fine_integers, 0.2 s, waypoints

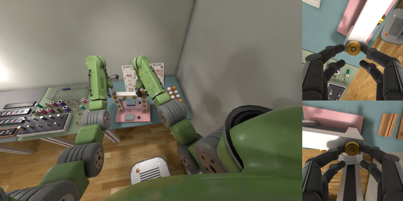R 571 -95 1080, 0 0 -100, -8 -100 0, 31, tips 18 -23 147, 18 24 147, -18 24 147, -18 -24 147. L 641 135 1080, 0 0 -100, -98 -22 0, 31, tips 18 23 147, 18 -24 147, -18 -24 147, -18 23 147. Base. Camera 105 -19 1662, 55 -16 -82, -27 -96 0
57094,-9521,108014,31391,-1233,21,3101,1809,-2334,14682,1842,2367,14718,-1842,2352,14670,-1842,-2375,14657,64146,13490,108003,-24527,19598,-69,3095,1839,2306,14683,1842,-2388,14701,-1842,-2376,14673,-1842,2336,14674,0,0,0

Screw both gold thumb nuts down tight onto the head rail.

57156,-10086,108068,31215,3543,12,2133,1809,-1762,14484,1842,1396,14369,-1842,1479,14421,-1842,-1497,14410,63605,13271,107964,-27218,15640,-54,2228,1839,1794,14488,1842,-1562,14452,-1842,-1604,14424,-1842,1563,14424,-16,1,1
